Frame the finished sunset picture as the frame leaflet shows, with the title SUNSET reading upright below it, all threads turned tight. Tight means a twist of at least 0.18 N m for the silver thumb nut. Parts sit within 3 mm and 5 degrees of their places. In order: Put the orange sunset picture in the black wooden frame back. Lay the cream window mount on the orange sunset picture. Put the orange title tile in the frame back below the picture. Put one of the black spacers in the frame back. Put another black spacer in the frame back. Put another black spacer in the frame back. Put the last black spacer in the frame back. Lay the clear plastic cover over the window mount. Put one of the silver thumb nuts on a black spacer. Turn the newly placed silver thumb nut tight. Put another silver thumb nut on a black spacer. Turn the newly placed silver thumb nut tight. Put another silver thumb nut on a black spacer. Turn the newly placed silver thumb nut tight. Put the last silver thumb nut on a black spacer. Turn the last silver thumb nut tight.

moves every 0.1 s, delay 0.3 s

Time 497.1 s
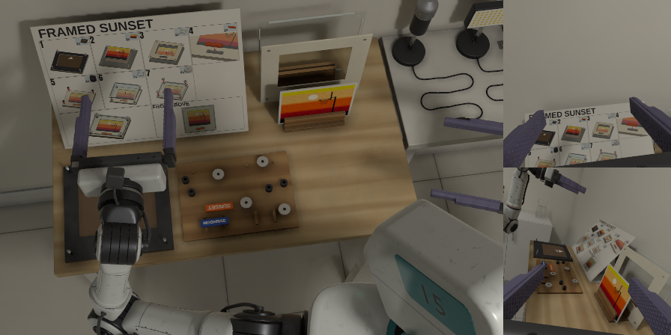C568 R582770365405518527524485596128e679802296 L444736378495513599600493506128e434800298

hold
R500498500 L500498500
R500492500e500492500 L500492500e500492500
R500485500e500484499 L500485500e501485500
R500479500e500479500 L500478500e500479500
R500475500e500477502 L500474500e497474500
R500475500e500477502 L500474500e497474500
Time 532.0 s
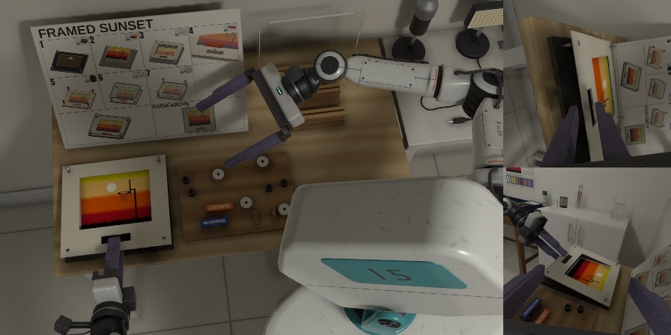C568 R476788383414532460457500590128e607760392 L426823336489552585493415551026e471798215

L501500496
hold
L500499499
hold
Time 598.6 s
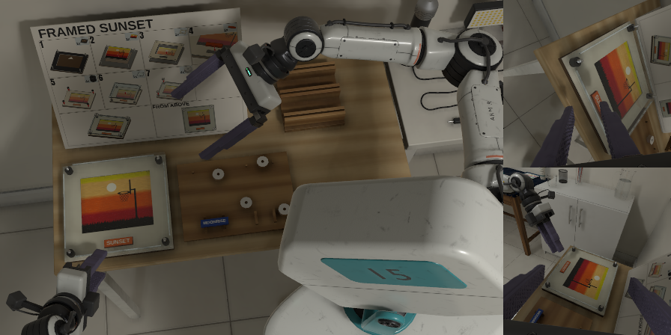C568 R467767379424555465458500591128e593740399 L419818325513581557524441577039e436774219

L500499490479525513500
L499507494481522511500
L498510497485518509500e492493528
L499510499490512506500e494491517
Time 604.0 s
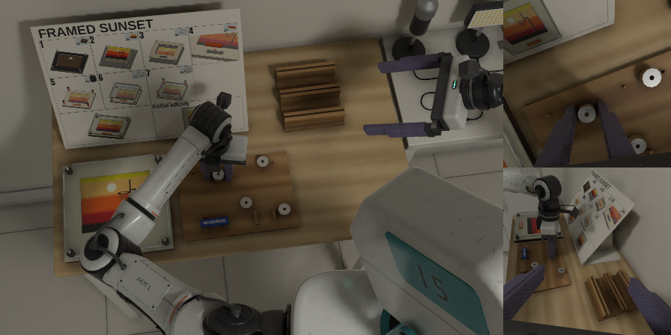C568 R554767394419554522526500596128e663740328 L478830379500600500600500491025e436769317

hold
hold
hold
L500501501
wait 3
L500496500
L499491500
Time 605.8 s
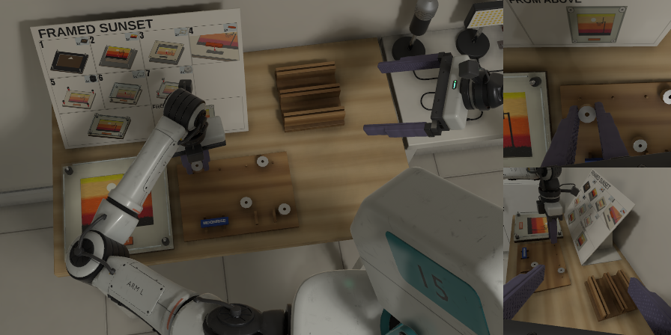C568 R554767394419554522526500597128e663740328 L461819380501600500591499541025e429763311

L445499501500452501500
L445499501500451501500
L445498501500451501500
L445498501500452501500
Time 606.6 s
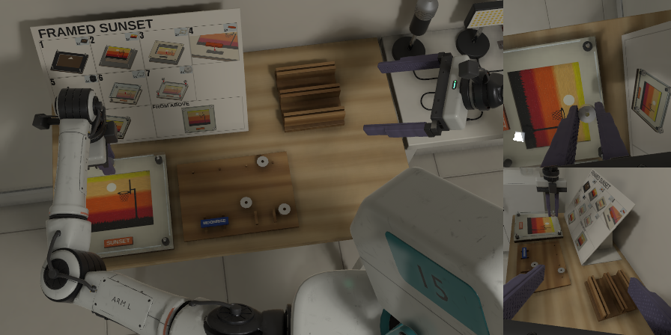C568 R554767394419554522526500596128e663740328 L413817380501600500469500595025e424757307

L477506501500480501500
L487506501500489501500
L495505501500496501500
hold
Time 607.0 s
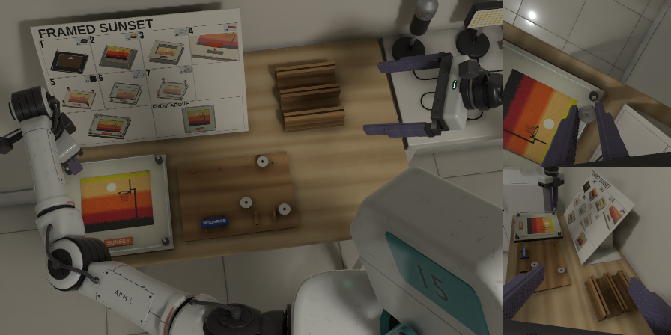C568 R554767394419554522526500596128e663740328 L397819381501600500425501567025e426756313

hold
hold
L500501500
L500504500
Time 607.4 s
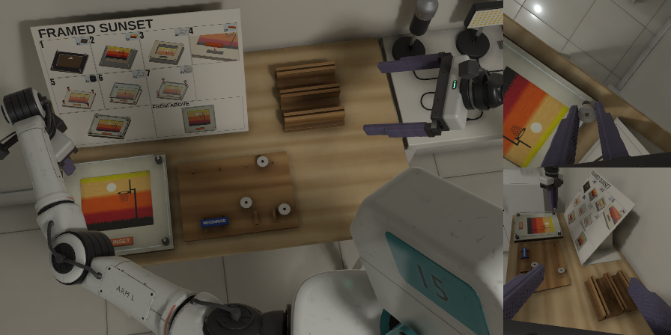C568 R554767394419554522526500596128e663740328 L394821381500600500421500562025e427756313

L501506500
L501506500
L500505500
L500505500
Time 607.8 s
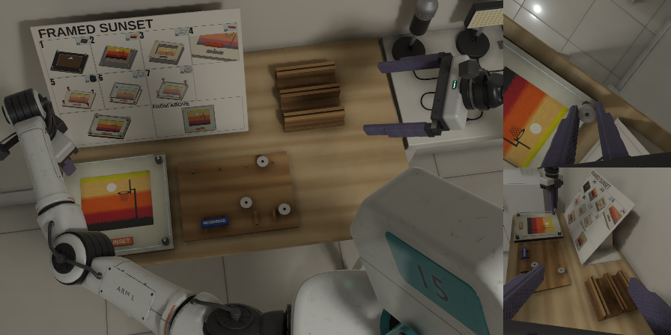C568 R554767394419554522526500596128e663740328 L395822381500600500421500562025e427756313

L500503500
hold
hold
L500501500500523500506
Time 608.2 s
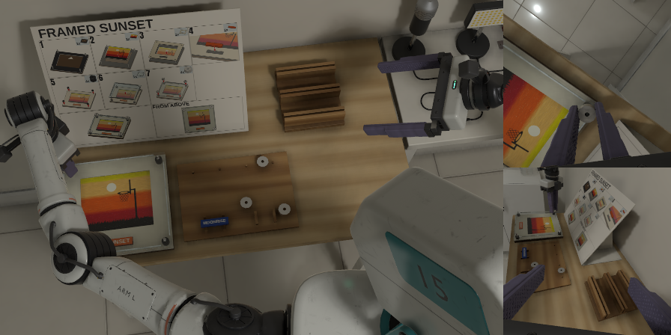C568 R554767394419554522526500597128e663740328 L395824381500600500421500562025e427757313

L500501500501546500500
L500501500500554500500e499499499
L500501500500555500500
L500501500500555500500
L500501500500555500500
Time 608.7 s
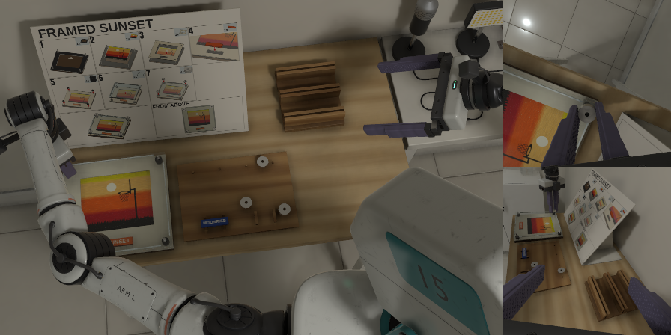C568 R554767394419554522526500597128e663740328 L395824381500600500455500589025e427756313

L500501500500555500500
L500501500500555500500
L500501500500555500500
L500501500500555500500
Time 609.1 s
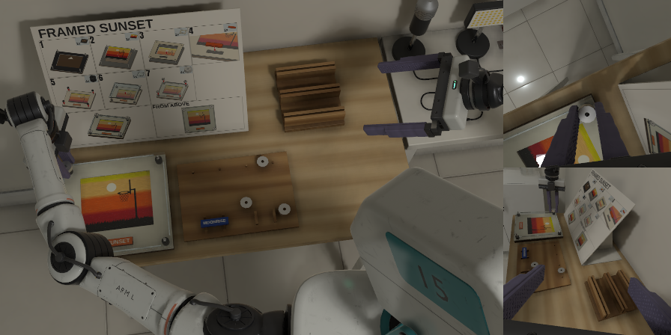C568 R554767394419554522526500597128e663740328 L395824381500600500535500594025e426755313

L500501500500555500500
L500501500500556500500
L500501500500556500500
L500501500500555500500
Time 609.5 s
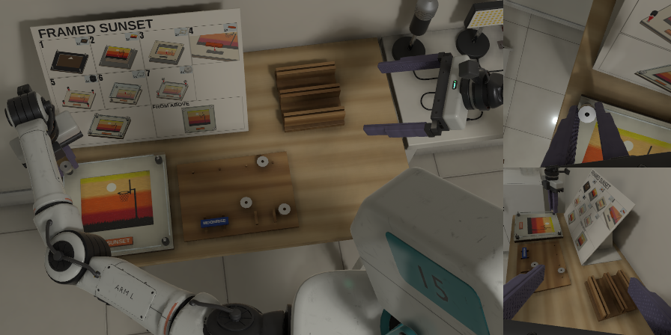C568 R554767394419554522526500597128e663740328 L395824381500600500593500538025e425754312

L500501500500555500500e500501501
L500501500500555500500
L500501500500555500500
L500501500500555500500
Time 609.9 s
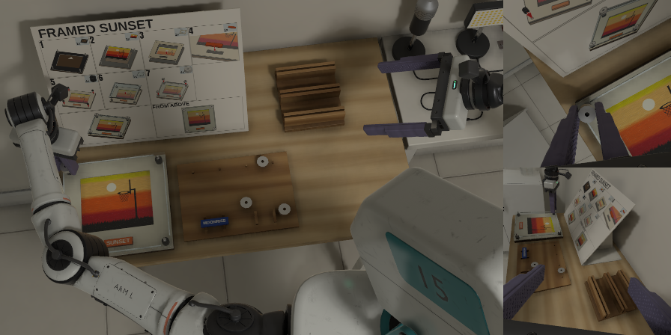C568 R554767394419554522526500597128e663740328 L395824381500600500590500457025e425753312

L500501500500555500500
L500501500500555500500
L500501500500555500500
L500501500500555500500
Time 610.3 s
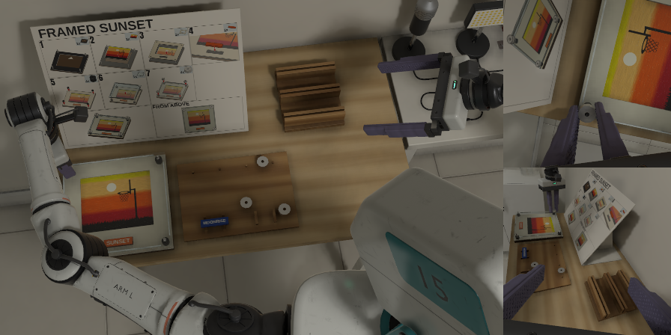C568 R554767394419554522526500597128e663740328 L395824381500600500529500404025e425752312

L500501500500555500500
L500501500500552500510
L500501500500532500507
L500500500500507500500
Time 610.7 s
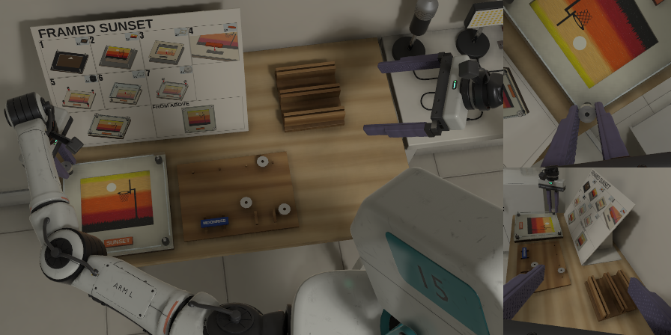C568 R554767394419554522526500597128e663740328 L395824381500600500449500414025e425751312

L500500500500479500500
L500500500500458500500
L500500500500449500500
L500500501500448500500
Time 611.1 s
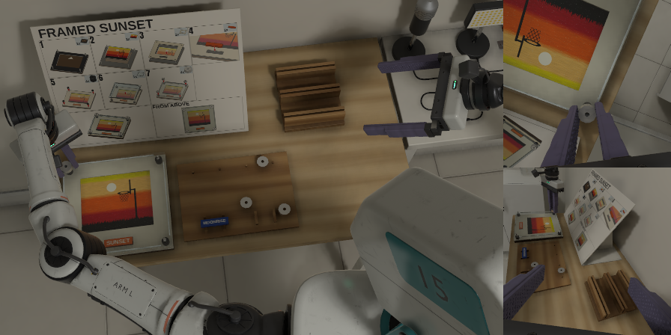C568 R554767394419554522526500597128e663740328 L395824381500600500424500435032e425751312

L500500500500448500500
L500500500500448500500e502505500
L499500500500448500500
L500501500500448500500
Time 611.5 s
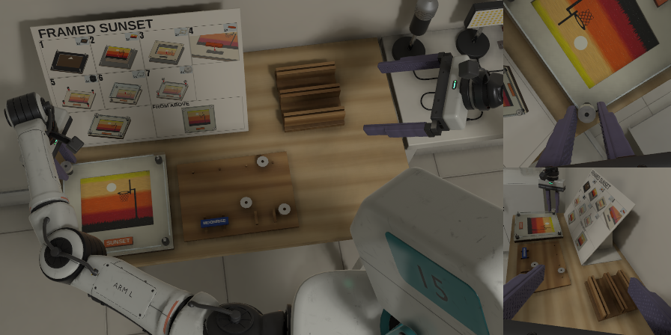C568 R554767394419554522526500597128e663740328 L395824381500600500489500401032e425752312

L500500500500448500500
L500500500500448500500
L500500500500448500500
L500500500500448500500
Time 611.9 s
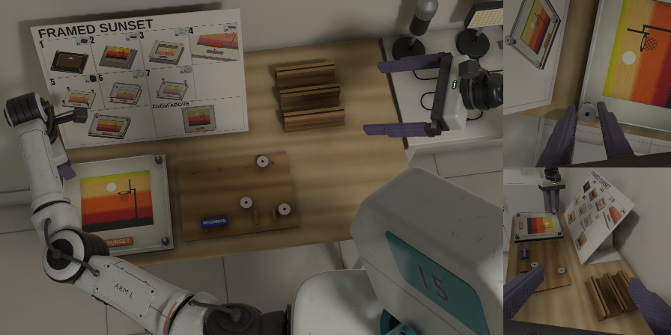C568 R554767394419554522526500597128e663740328 L395824381500600500563500422032e425753312

L500500500500448500500
L500500500500448500500
L500500500500447500500
L500500500500447500500
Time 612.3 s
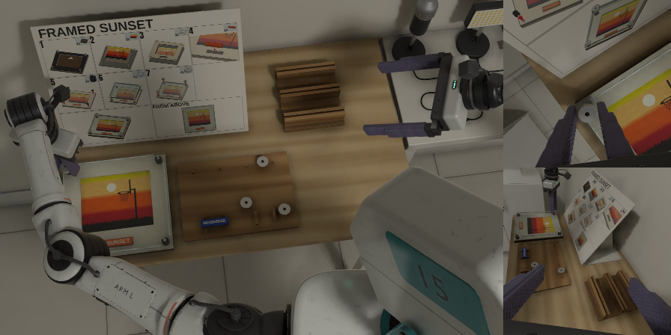C568 R554767394419554522526500597128e663740328 L395824381500600500599500489032e426754312

L500500500500448500500
L500500500500448500500
L500500500500448500500e502506502
L500500500500448500500
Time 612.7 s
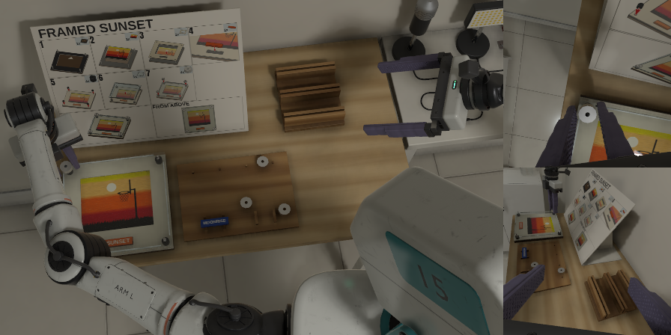C568 R554767394419554522526500596128e663740328 L394824381500600500578500563032e426754312

L500500500500448500500
L500500500499448500500
L500500500499448500500
L500500500500448500500
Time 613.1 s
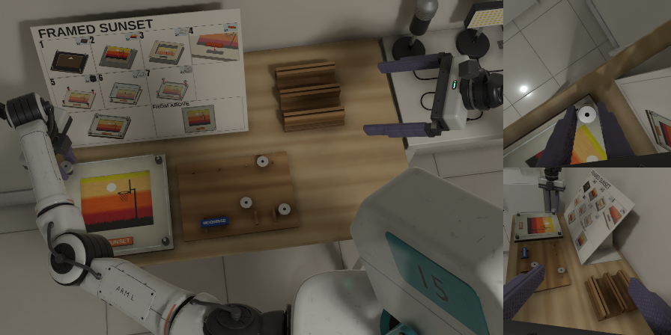C568 R554767394419554522526500596128e663740328 L394824381500600500511500599032e426756312

L500500500500448500500
L500500500500448500500
L500500500500448500500
L500500500500451500500
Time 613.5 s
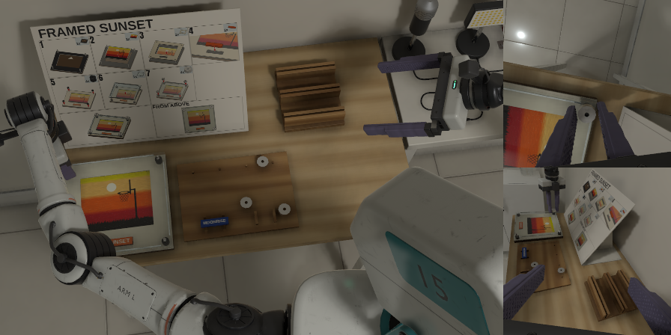C568 R554767394419554522526500596128e663740328 L395824381500600500437500578032e427757313

L500500500500469500500
hold
hold
hold
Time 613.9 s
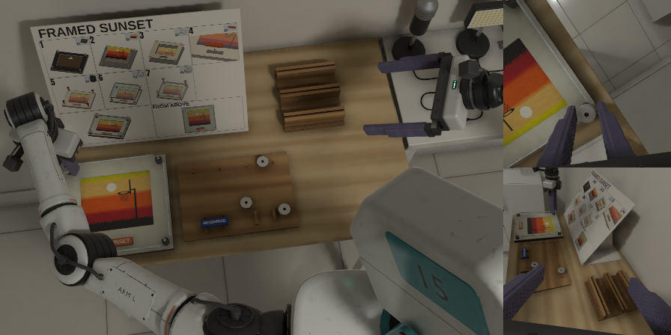C568 R554767394419554522526500597128e663740328 L394824381500600500401500517032e428758313

L500500500500501500489
L500500500500504500500
L500500500500522500500
L500500500500542500500
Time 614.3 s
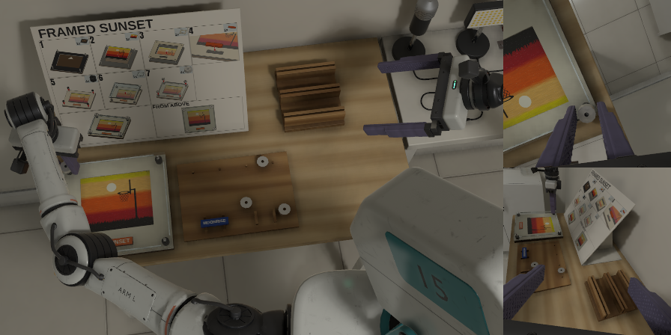C568 R554767394419554522526500597128e663740328 L394824381500600500401500513032e428758313

L500500500500551500500
L500500500500552500500
L500500500500552500500e500500500
L500500500500552500500
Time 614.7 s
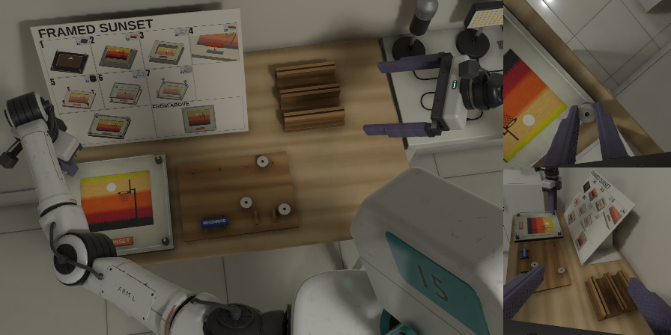C568 R554767394419554522526500597128e663740328 L395824381500600500421500561024e427757313

L500500500500552500500
L499500500500552500500
L499500500500552500500
L499500500501552500500
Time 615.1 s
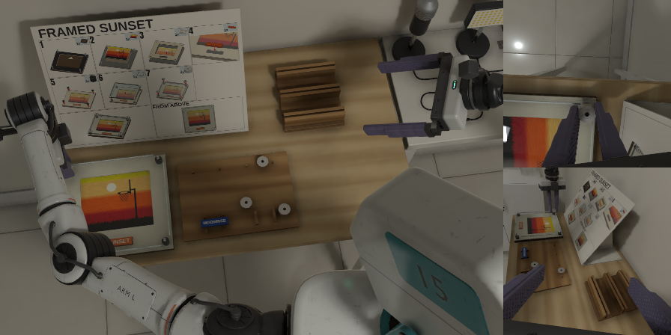C568 R554767394419554522526500597128e663740328 L395824381500600500487500599024e427756313

L500500500501553500500
L500500500500553500500
L500500500500552500500
L500500500500552500500
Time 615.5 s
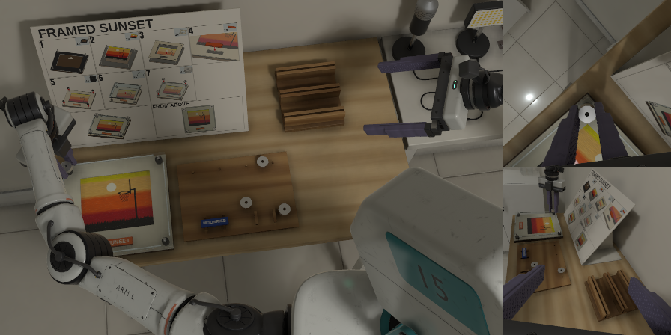C568 R554767394419554522526500597128e663740328 L395824381500600500561500579024e426755312

L500500500500552500500
L500500500500552500500
L500500500500552500500
L500500500500552500500
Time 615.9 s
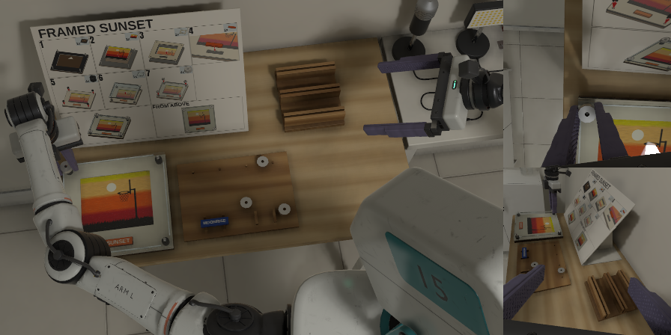C568 R554767394419554522526500597128e663740328 L395824381500600500599500513024e426754313

L500500500500552500500
L500500500500553500500
L500500500500553500500
L500500500500552500500
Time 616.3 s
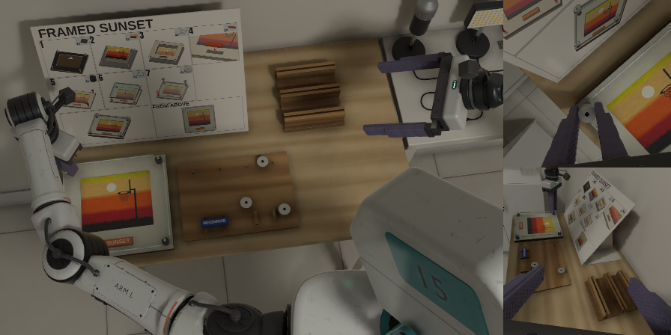C568 R554767394419554522526500597128e663740328 L395824381500600500580500440024e425753312

L500499500500552500500
L500499500500552500500
L500499500500552500500
L500499500500552500500e501502501
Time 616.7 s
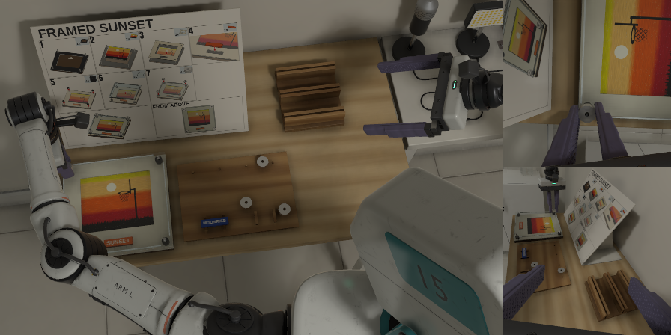C568 R554767394419554522526500597128e663740328 L395824381500600500513500401024e425752312

L500499500500552500500
L500499500500549500508
L500499500500530500500
L500499500500506500500
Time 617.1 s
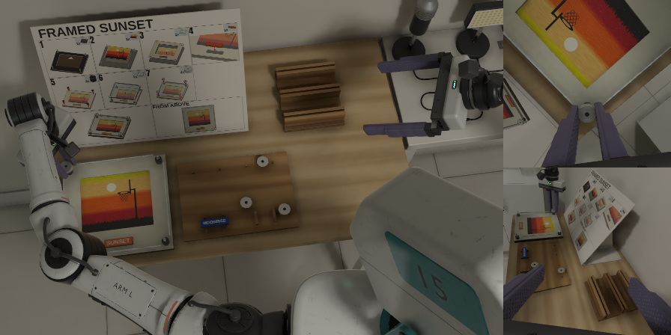C568 R554767394419554522526500597128e663740328 L395824381500600500439500420024e425752312

L500499500500479500500
L500499500500459500500
L500500499500450500500
L500501500500448500500
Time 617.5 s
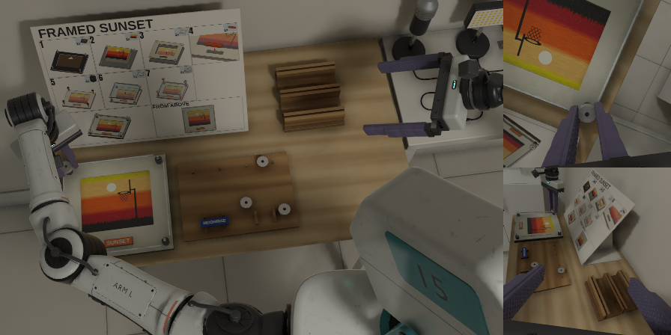C568 R554767394419554522526500597128e663740328 L394824381500600500430500429032e425752312

L500501500500447500500
L501500500500447499500
L500500500500448500500
L500500500500448500500
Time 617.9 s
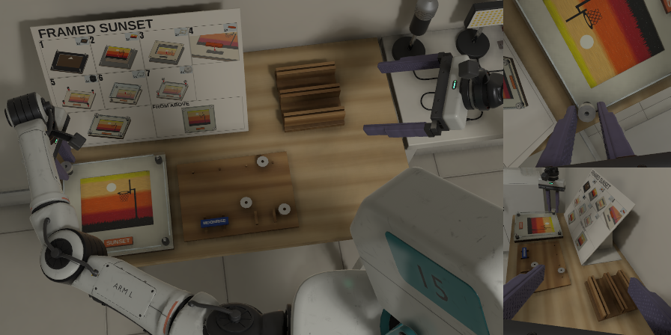C568 R554767394419554522526500596128e663740328 L394824381500600500499500400032e425752312

L500500500500448500500
L500500500500448500500
L500500500500448500500
L500500500500448500500
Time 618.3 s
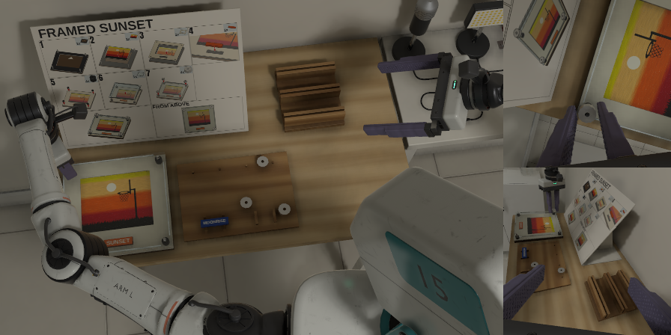C568 R554767394419554522526500596128e663740328 L395824381500600500570500429032e425753312

L500500500500448500500
L500500500500448500500e502505500
L500500500500448500500
L500500500500448500500
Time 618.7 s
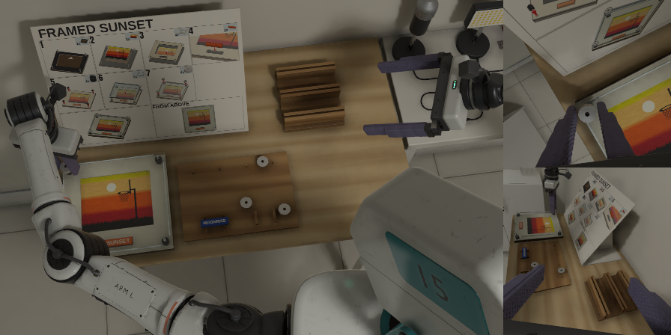C568 R554767394419554522526500596128e663740328 L395824381500600500600500499032e425753313

L500500500500448500500
L500500500500448500500
L500500500500448500500
L500500500500448500500
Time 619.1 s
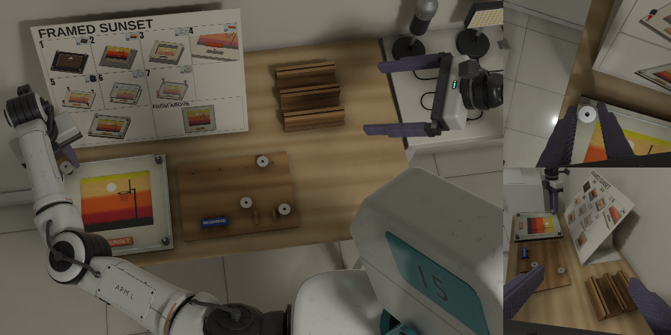C568 R554767394419554522526500597128e663740328 L395824381500600500572499570032e426755313

L500500500499448500500
L500500500499447500500
L500500500500447500500
L500500500500448500500e503506500
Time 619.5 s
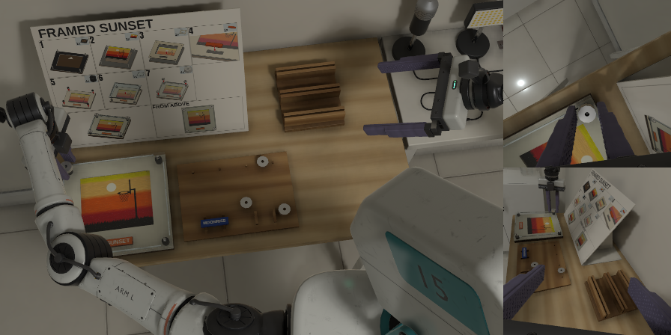C568 R554767394419554522526500597128e663740328 L395824381500600500501500600032e426756313

L500500499500448500500
L501501500500448500500
L500500500499448500500
L500500500499452500500
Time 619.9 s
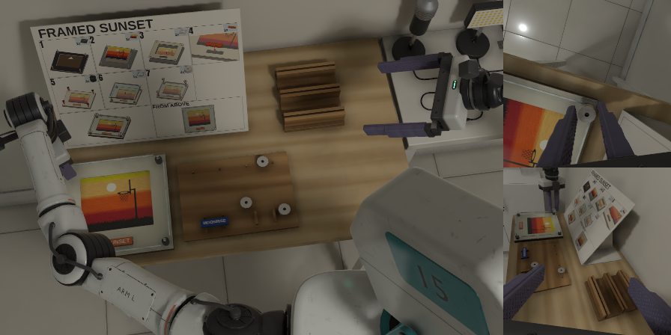C568 R554767394419554522526500597128e663740328 L395824381500600500430500571032e427758313

L500500500500470500500
L500500500500489500500
hold
hold
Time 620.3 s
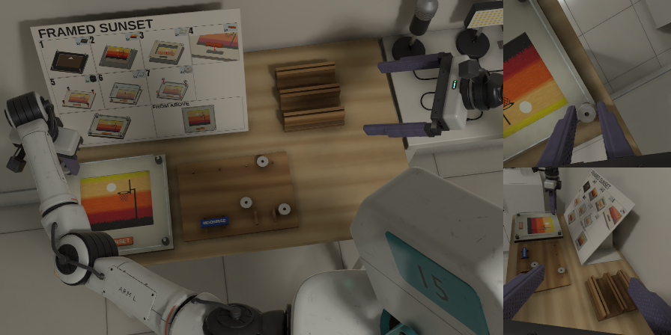C568 R554767394419554522526500596128e663740328 L395824381500600500401500515032e428758313

L500500500500501500489
L500500500500505500500
L500500500500523500500
L500500500500542500500
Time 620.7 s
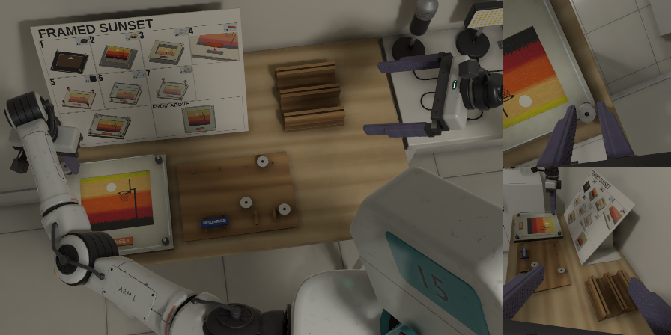C568 R554767394419554522526500597128e663740328 L395824381500600500401500513032e428758314

L500500500500550500500
L500500500500552500500
L500500500500552500500
L500500500500552500500
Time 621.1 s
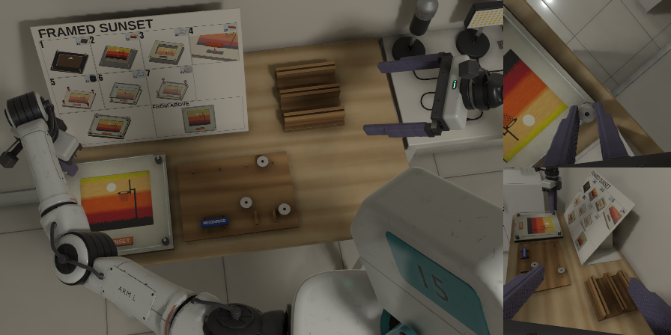C568 R554767394419554522526500597128e663740328 L395824381500600500421500561024e427757313

L500500500500552500500
L500500500500552500500
L500500500500552500500
L500500500500553500500
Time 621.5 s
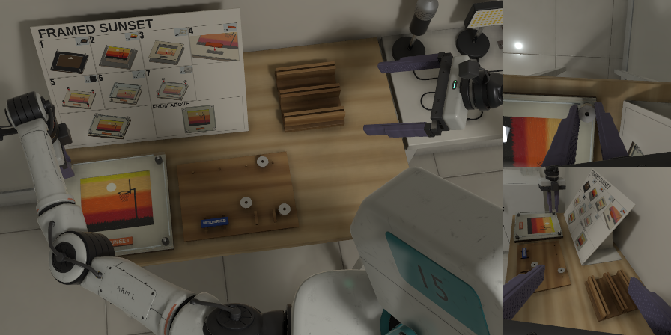C568 R554767394419554522526500597128e663740328 L395824381500600500487500599024e427756313

L500500500500553500500
L500500500500552500500e500501500
L500500500500552500500
L500500500500552500500
